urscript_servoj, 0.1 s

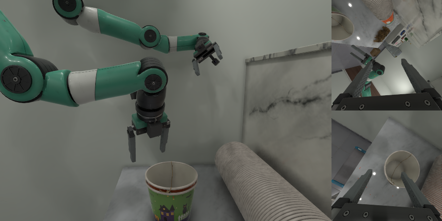R joints -17 26 74 -153 101 -107, 338 18 261, -18 41 -89, 79 60 12, 80. L joints 25 65 31 -117 109 48, 505 204 515, 11 -88 -46, 80 -20 56, 80. Torso joints 436. Base. Camera 486 -466 473, -19 97 -18, 98 19 -1
servoj([-0.2991, 0.4460, 1.2887, -2.6694, 1.7629, -1.8645]) # right
rq_move(0) # right
servoj([0.4284, 1.1384, 0.5437, -2.0422, 1.8945, 0.8369]) # left
rq_move(0) # left
set_torso([0.436])
set_base([0.000, 0.000, 0.0000])

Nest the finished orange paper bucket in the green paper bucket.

halt
